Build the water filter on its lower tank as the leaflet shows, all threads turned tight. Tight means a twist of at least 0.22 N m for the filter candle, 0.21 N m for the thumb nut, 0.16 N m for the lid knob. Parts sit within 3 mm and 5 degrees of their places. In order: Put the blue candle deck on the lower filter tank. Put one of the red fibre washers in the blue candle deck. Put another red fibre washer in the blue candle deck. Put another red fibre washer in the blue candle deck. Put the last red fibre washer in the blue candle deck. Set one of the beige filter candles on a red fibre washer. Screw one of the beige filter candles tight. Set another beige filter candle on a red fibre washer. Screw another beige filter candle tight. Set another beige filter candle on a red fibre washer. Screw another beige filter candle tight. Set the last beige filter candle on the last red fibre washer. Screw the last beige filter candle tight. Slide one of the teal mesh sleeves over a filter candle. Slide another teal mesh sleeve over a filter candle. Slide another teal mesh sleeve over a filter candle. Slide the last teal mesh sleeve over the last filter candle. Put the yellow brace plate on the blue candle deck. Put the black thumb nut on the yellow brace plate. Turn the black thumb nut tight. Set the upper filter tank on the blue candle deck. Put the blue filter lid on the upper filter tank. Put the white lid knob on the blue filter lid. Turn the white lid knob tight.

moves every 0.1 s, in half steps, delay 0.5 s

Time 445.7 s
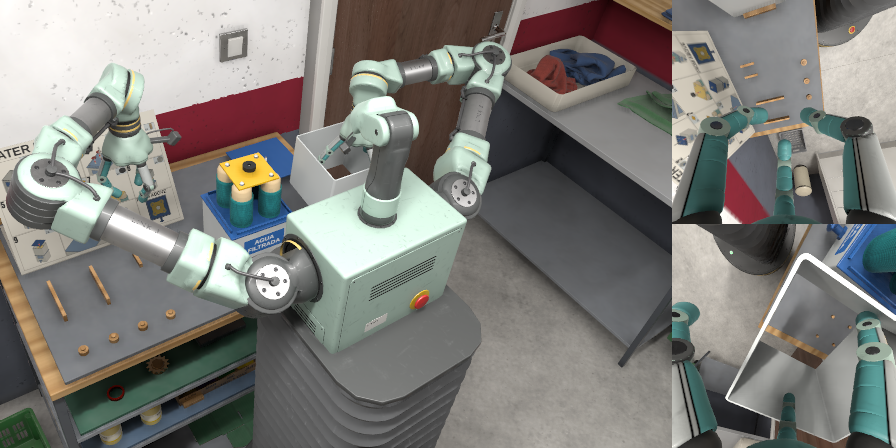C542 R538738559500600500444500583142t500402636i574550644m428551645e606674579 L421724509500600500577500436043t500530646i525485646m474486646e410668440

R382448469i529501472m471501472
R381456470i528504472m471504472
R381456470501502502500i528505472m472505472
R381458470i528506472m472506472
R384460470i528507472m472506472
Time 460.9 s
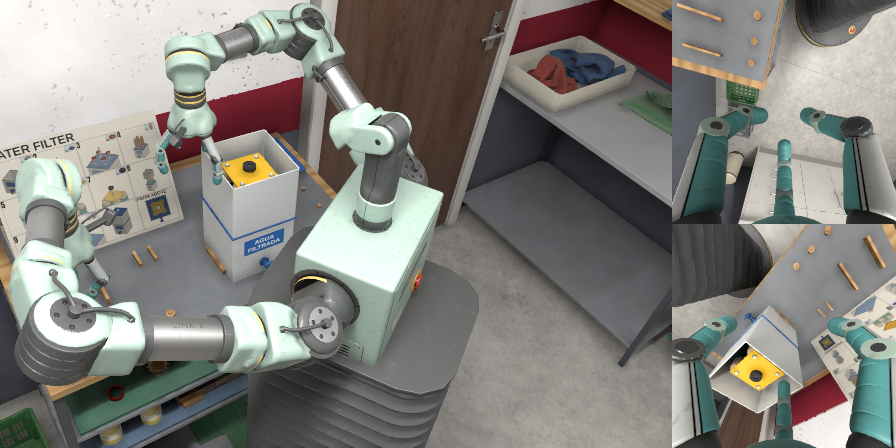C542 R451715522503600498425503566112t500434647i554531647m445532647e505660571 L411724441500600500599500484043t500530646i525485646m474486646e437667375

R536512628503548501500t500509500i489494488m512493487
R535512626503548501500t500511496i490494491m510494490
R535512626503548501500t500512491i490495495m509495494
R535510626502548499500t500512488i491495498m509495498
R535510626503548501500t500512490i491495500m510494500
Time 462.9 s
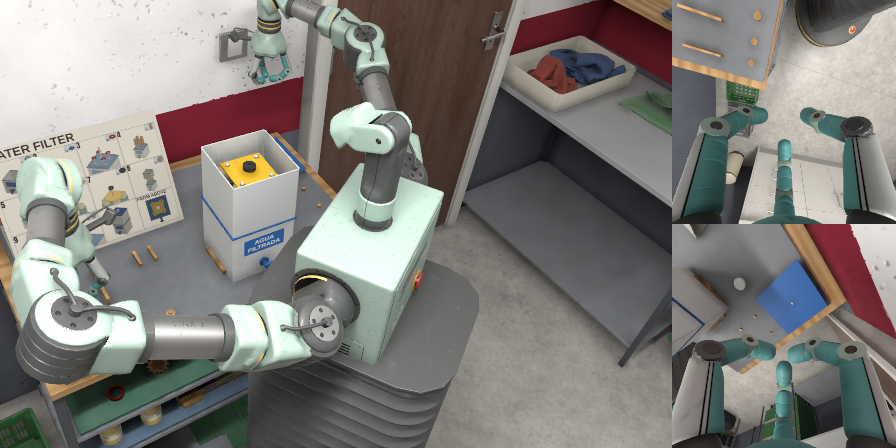C542 R481734638500600499560501580013t500482631i511507630m489507630e538680597 L411724441500600499599500484043t500530646i525485646m474486646e437667375

R502628496
R502624496
R501606497
R502584496
R502548496
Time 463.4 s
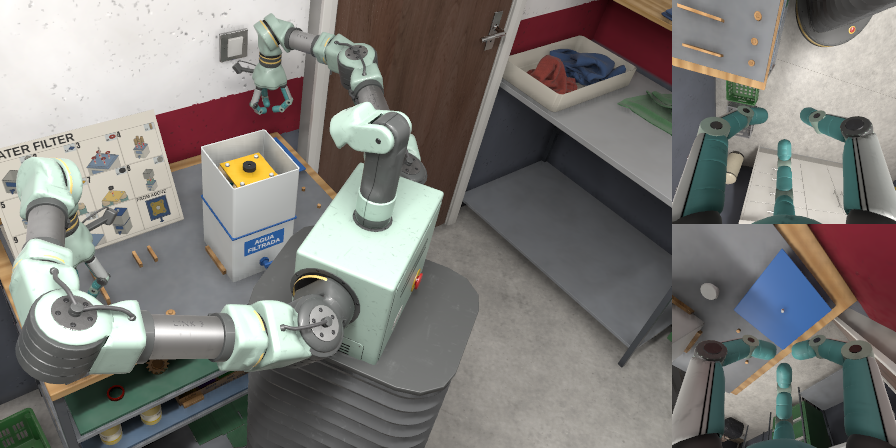C542 R482762643501600499565500576020t500482632i516509632m484509632e537695600 L411724441500600499599500484043t500530646i526485646m474486646e437667375

R502520496
hold
hold
hold
hold
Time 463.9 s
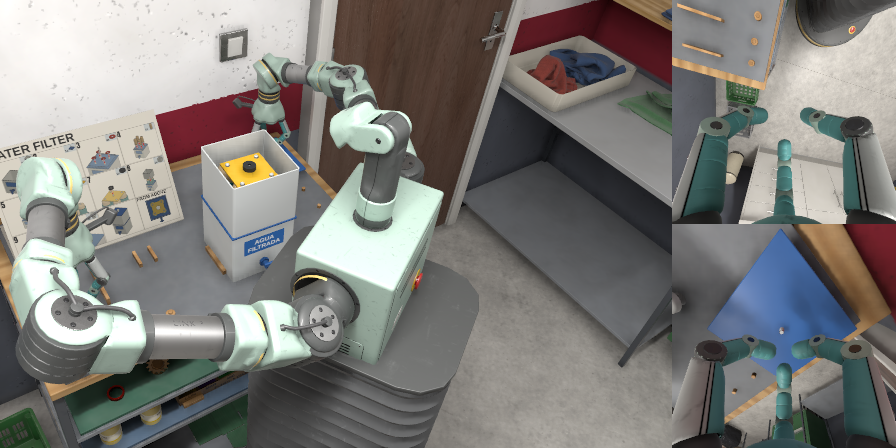C542 R482787643501600499565500576021t500482632i516509633m484509632e534709599 L411724441500600499599500484043t500530646i526485646m474486646e437667375

hold
R501496495
R500494493
hold
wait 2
R501518495
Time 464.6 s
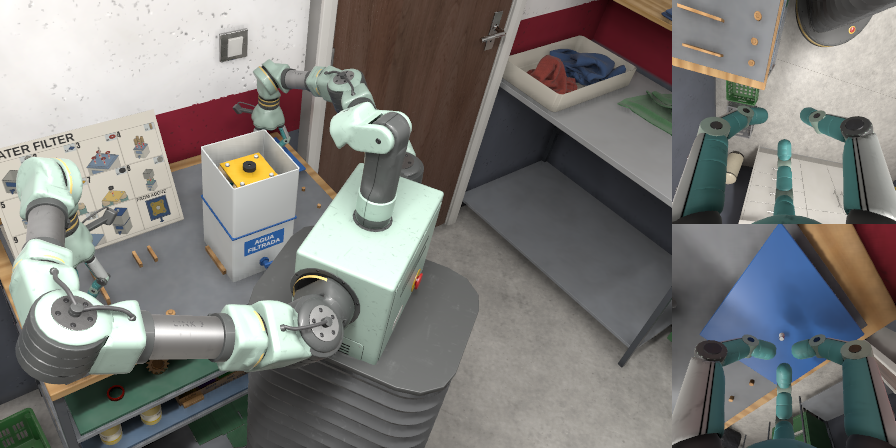C542 R482792643501600500565500576021t500482632i516509633m484509632e533711599 L411724441500600499599500484043t500530646i526485646m474486646e437667375

R501538495t500503500i498499500m502498500
R501546495t500502499i497498498m503498498
R501538495t500502500i498499500m502499500
R502530496t500502499i497498498m503499498
R502526496t500499501i500500501m499500501
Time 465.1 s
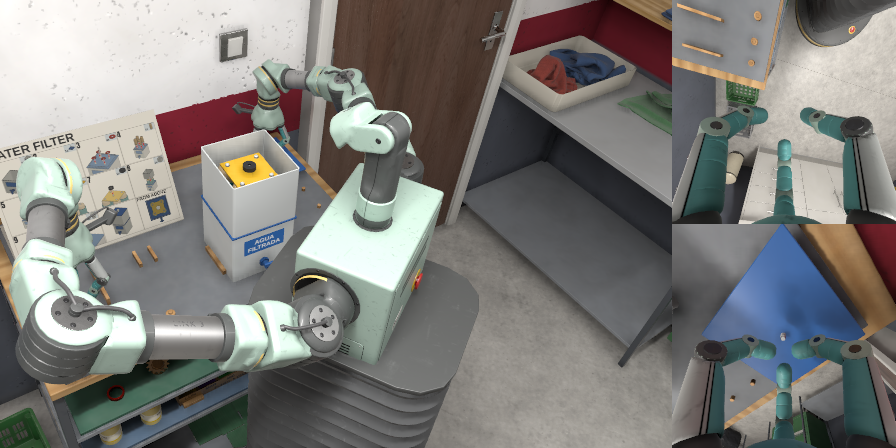C542 R482792642500600500565500576021t500482632i516509633m484509632e534711599 L411724441500600499599500484043t500530646i525485646m474486646e437667375

R502516496t500502499i497498498m503498499
Rt500500501i501501501m499500501
hold
Rt500503501i498499501m502499501
Rt500505500i496498501m504498501
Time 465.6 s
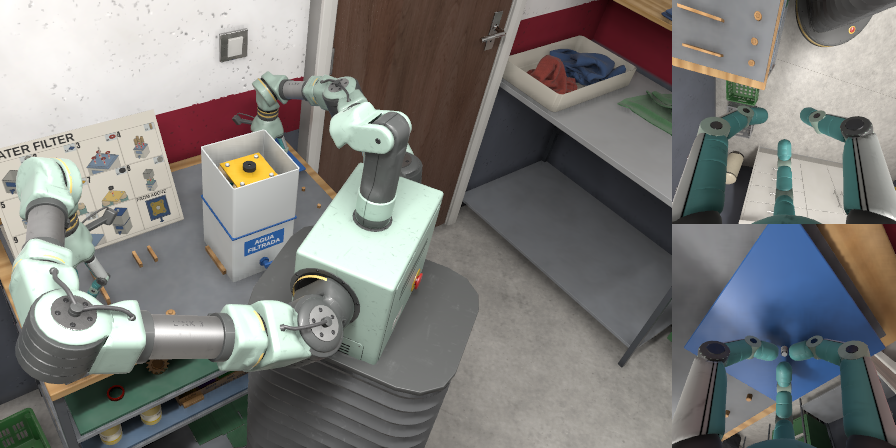C542 R482801642501600500565500576014t500485632i513507632m487508631e531716598 L411724441500600499599500484043t500530646i526485646m474486646e437667375

Rt500505500
Rt500505500i495497500m504498500
Rt500505500i495497500m505497500
Rt500500499i499499499m501499499
Rt500502497i496497496m504498496
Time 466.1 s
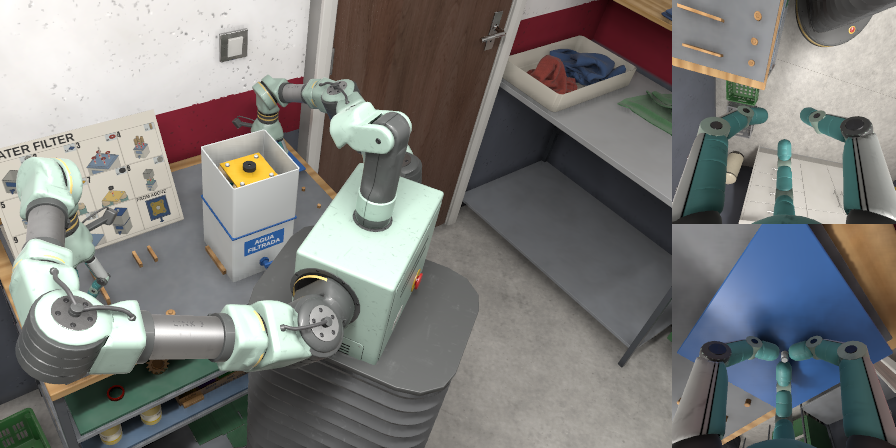C542 R482803642501600500565500576012t500486633i512507633m488507632e531718598 L411724441500600499599500484043t500530646i525485646m474486646e437667375

Rt500505495i492495493m507496493
R501490497t500507495i490495492m509495493
R501462497i491495493
R501426497
R501392497t500505497i493496495m507496495
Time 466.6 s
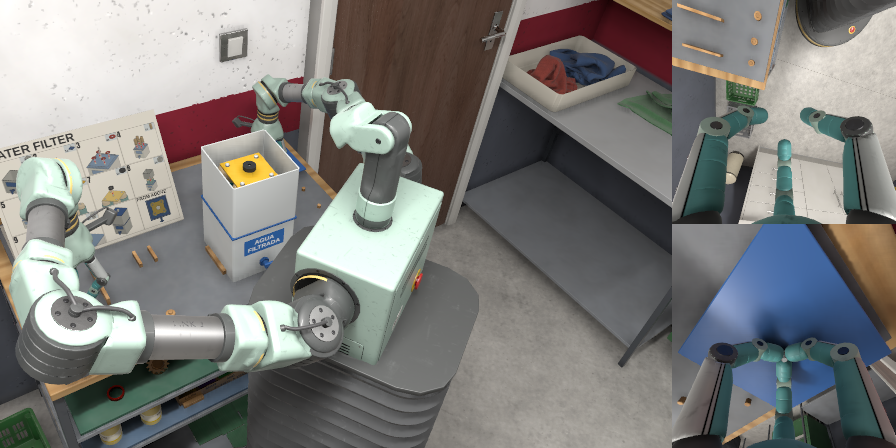C542 R482803642500600500565500576005t500490633i509505634m491505634e531718598 L411724441500600499599500484043t500530646i526485646m474486646e437667375

R502372496t500504497i494496495m506497496
R501362495t500505497i493496495m507496495
R502360496i492495494
R502362496t500506496m508495494
R502362496
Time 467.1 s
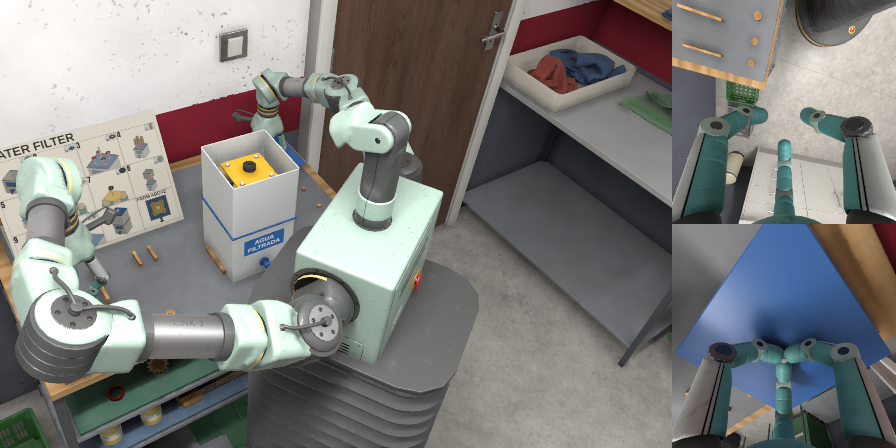C542 R481796642500600500565500576002t500491632i508505632m492505632e532715599 L411724441500600499599500484043t500530646i525485646m474486646e437667375

R500362496
R500360496
R501362490
R502366480
R502378454
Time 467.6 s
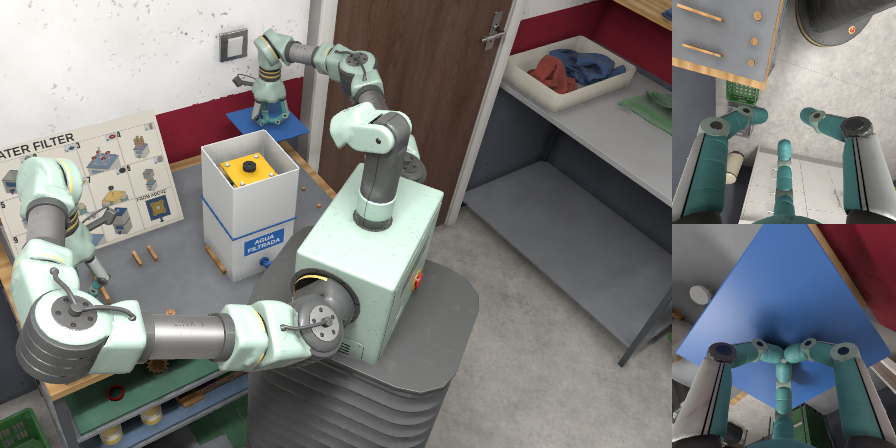C542 R482766642500600500565500576002t500491632i508505632m492504632e538699600 L411724441500600499599500484043t500530646i525485646m474486646e437667375

R505396427
R505428396
R507458376e551476499
R506484368e548490501
R506494363
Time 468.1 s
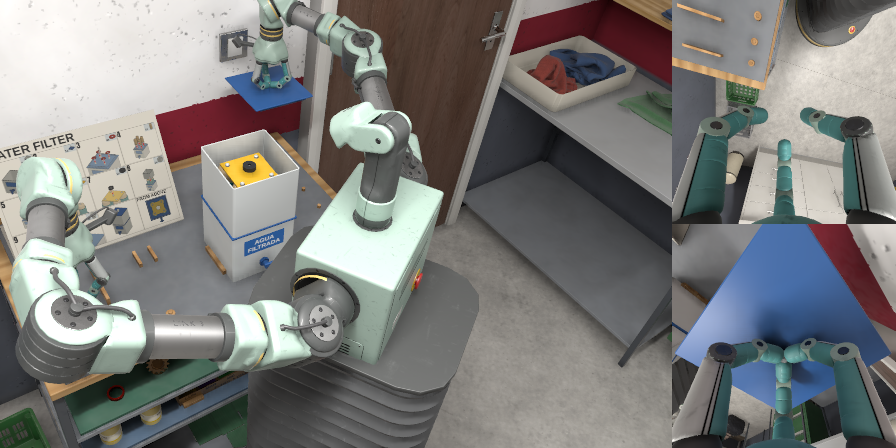C542 R481736641500600500565500576002t500491632i508505632m492504632e538684598 L411724441500600499599500484043t500530646i526485646m474486646e437667375

R506500363
R504500361498502501500
R506500363
R506500363497502499500
R506500363499502498500
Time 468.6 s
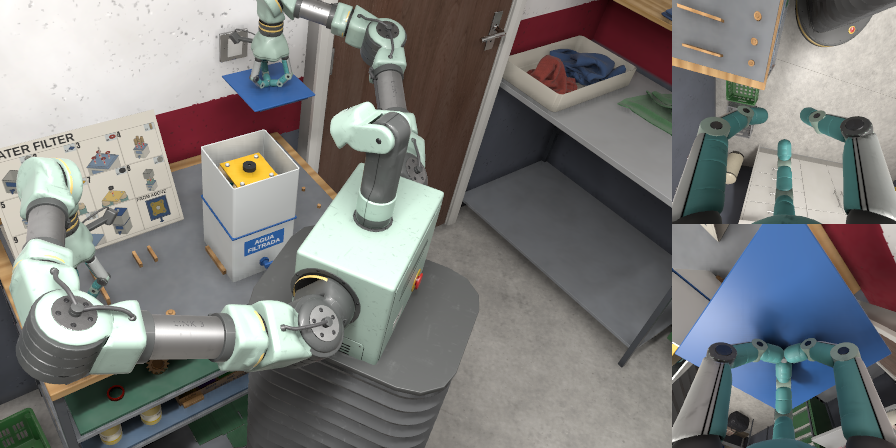C542 R482724617500600501565499576002t500491632i508505632m492504632e549676597 L411724441500600499599500484043t500530646i525485646m474486646e437667375

R504502361
R504502361
R506502368
R505500385
R504500406
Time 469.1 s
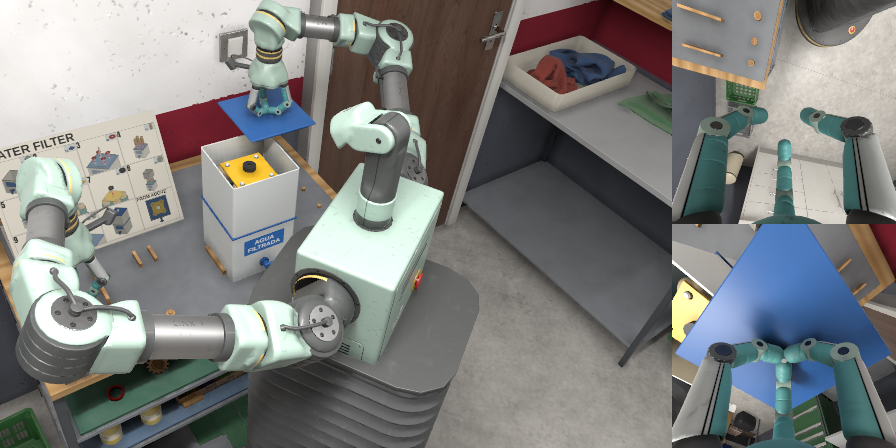C542 R483725586500600501566499575002t500491632i508505632m492504632e553677598 L411724441500600499599500484043t500530646i526485646m474486646e437667375

R502498442
R502498473497502499500
hold
hold
R502496499498500501500
